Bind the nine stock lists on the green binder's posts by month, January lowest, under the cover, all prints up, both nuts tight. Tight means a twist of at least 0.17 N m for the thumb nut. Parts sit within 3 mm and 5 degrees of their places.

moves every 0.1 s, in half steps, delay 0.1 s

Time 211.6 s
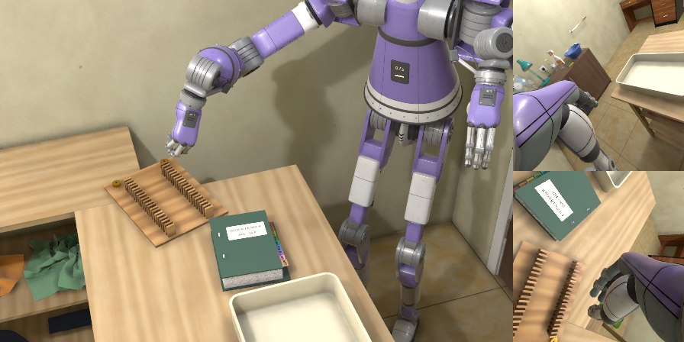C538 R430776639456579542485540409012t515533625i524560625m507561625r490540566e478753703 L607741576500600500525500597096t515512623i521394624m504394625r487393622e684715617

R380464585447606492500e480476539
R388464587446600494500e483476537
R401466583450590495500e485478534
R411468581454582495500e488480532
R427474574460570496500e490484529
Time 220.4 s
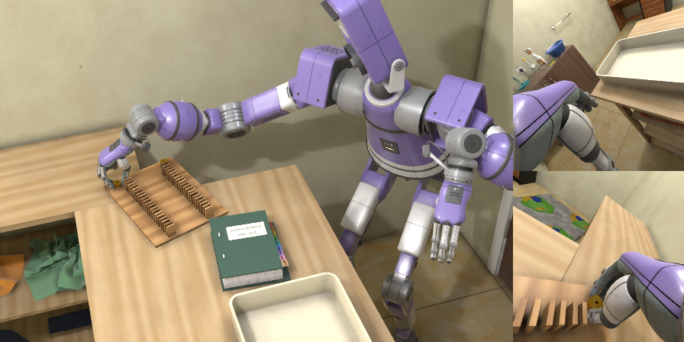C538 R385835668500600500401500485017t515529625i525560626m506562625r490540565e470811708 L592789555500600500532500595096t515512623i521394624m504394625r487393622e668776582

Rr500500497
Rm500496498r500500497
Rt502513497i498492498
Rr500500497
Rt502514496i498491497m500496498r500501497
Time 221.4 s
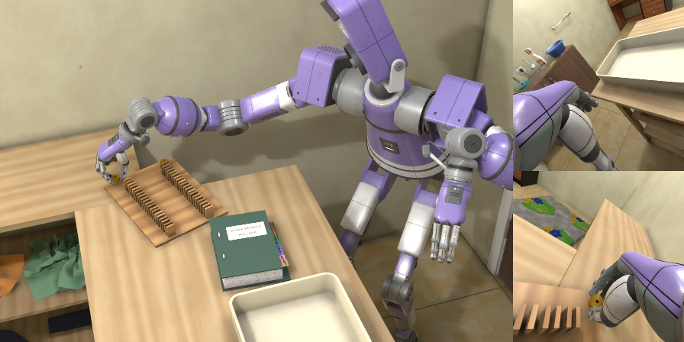C538 R386827667500600500402500481016t514530624i524561626m506562625r490542557e468808708 L592789555500600500532500595096t515512623i521394624m504394625r487393622e668776582

R520420481500462500500i498490497r500501499
R526408472498450500500
R533410466498442500500
R540414459500436500500
R543426455500436498500
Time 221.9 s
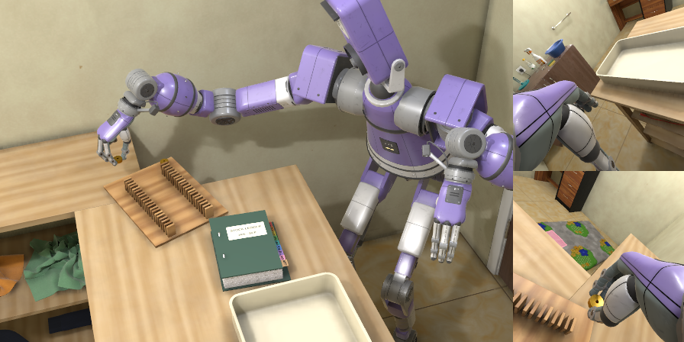C538 R393804660499600500420500439016t514531625i524561626m506562625r490543556e463797708 L592789555500600500532500595096t515512623i521394624m504394625r487393622e668776582

R545430454500434498500
R548436450498434500500
R551442449498434500500
R554446443500434500500
R556448439500434500500e487452461
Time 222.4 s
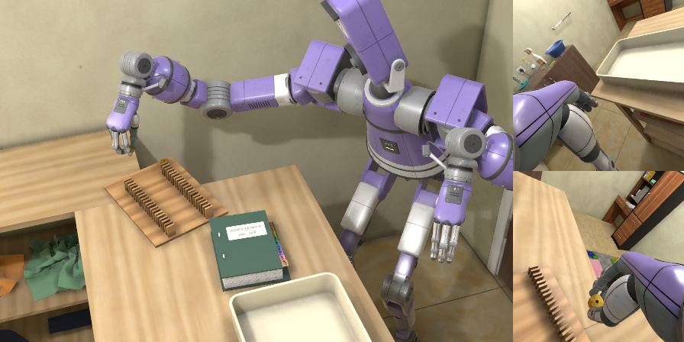C538 R406788647500600500469500405016t514531625i524561626m506562625r490543556e459787699 L592789555500600500532500595096t515512623i521394624m504394625r487393622e668776582

R559452438500434500500e488442469 L500500500
R561456438500434498500e490440466
R563464435498434498500e493448454
R567468427498434498500e498452447
R571474424500436500500e503456443
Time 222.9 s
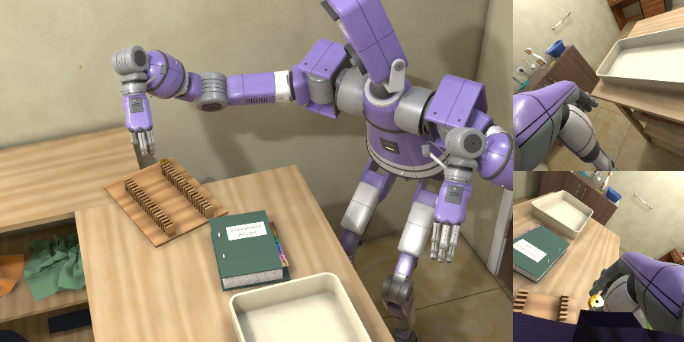C538 R423777630500600500529500404016t514531625i524561626m506562625r490543556e457773688 L592789555500600500532500595096t515512623i521394624m504394625r487393622e667776582

R574480420500440500500e505458440
R577490419498446500500e507466444
R577502419500458498500e510480449
R574512422500472500500
R572524422500482500500
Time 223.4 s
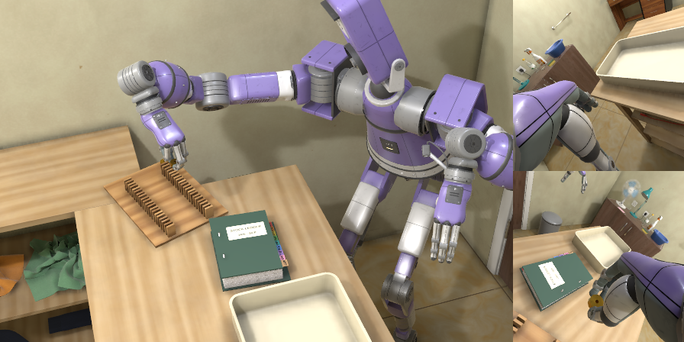C538 R443775609500600501567501426016t514531625i524561626m506562625r490543556e459766674 L592790555500600500532500595096t515512623i521394624m504394625r487393622e667776582

R570536424498490498500
R567552427
R559564436
R551576445500500500500
R544590451e508546491
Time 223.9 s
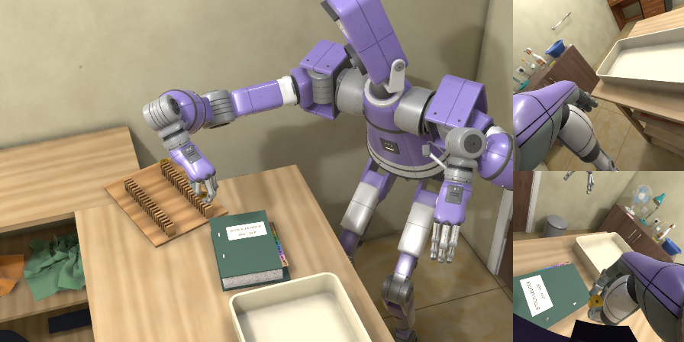C538 R460790591500600501570500429016t514531625i524561626m506562625r490543556e462776665 L592789555500600500532500595096t515512623i521394624m504394625r487393622e667776582

R531588463t503515496i497489496m500496499e506542499
R523580476e506542501
R516574483e508544500
R511568486
R510560490
